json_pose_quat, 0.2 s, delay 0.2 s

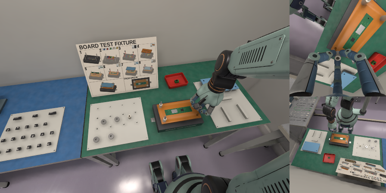R 276 -94 146, -1 2 -100, 100 0 -1, 10, tips 0 -13 145, 11 6 145, -12 6 146. Base. Head -10 56. Camera 50 197 643, 55 -10 -83, -17 -98 0
{"arm": {"position": [0.276, -0.094, 0.146], "rotation": [0.009, -0.707, -0.707, -0.005], "gripper": 0.010, "thumb": [0.000, -0.013, 0.145], "index": [0.011, 0.006, 0.145], "middle": [-0.012, 0.006, 0.146]}, "base": [0.000, 0.000, 0.000], "head": [-0.175, 0.976]}

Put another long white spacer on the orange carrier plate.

{"arm": {"position": [0.277, -0.112, 0.135], "rotation": [0.004, -0.707, -0.707, 0.001], "gripper": 0.000, "thumb": [0.000, -0.002, 0.140], "index": [-0.002, -0.001, 0.138], "middle": [0.003, -0.002, 0.137]}}
